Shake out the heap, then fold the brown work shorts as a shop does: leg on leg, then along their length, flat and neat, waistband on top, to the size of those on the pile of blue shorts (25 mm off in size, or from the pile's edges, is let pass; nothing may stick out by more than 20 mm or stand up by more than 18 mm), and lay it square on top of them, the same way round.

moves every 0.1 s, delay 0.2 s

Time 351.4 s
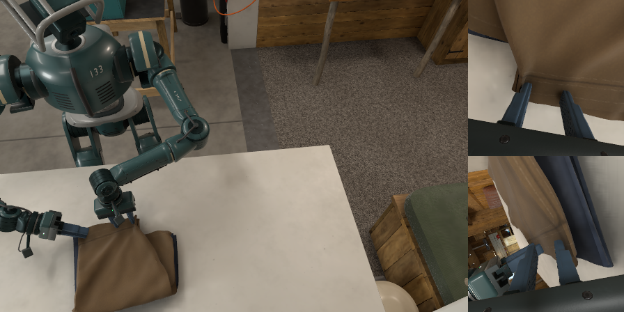C554 R386758362588547498453588501024e274713399 L412761372503599490404500474040e471708423

R496503498
R494503498500500501500
R494502498
R494502497
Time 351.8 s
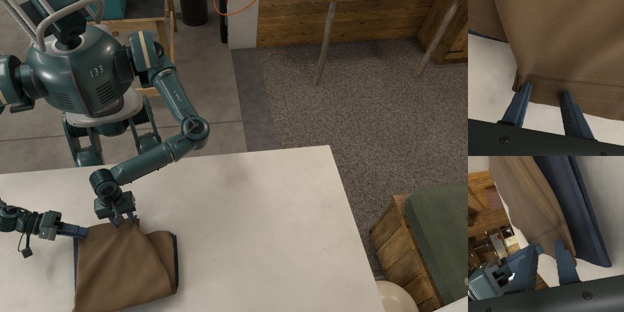C554 R385758362589546497454589502023e274713400 L412761372503599490404500474040e471708423

R493503497
R493503498
R494503498
R495503498
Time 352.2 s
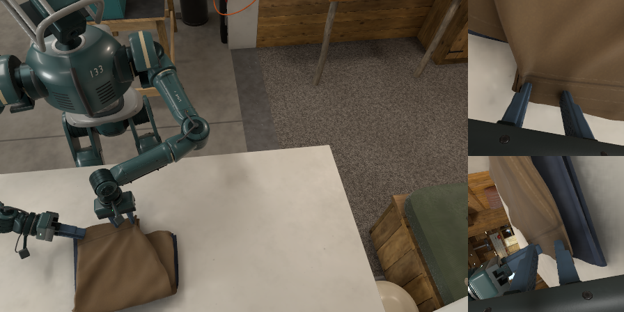C554 R383758361589546497454589501023e273713400 L412761372503599490404500474040e471708423

R496502499
hold
hold
hold
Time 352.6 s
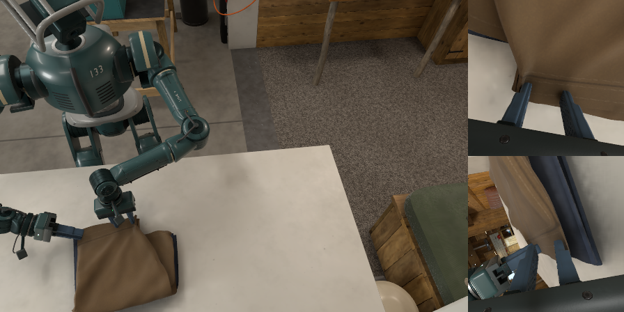C554 R382758361589546497454589501024e272713401 L412761372503599490404500474040e471708423

R498501499499497505500 L501499500500500505500
R498499499499493509500 L501498500500500510500
R499497500499492511500 L502497500500500511500
R500496500498493511500 L501496500500500511500
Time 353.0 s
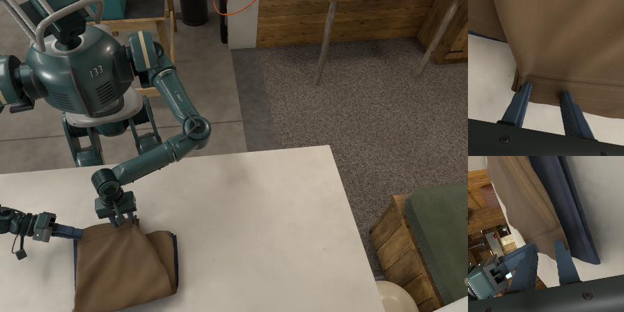C554 R381758361586550500450586499024e272712400 L412760372497599489404495474040e472709424

R501497500498493511500 L501497500500501512500
R501497501499492511500 L501497500500501512500
R501497501499492510500 L501497500499500512500
R501499501499492510500 L500497500499500512500
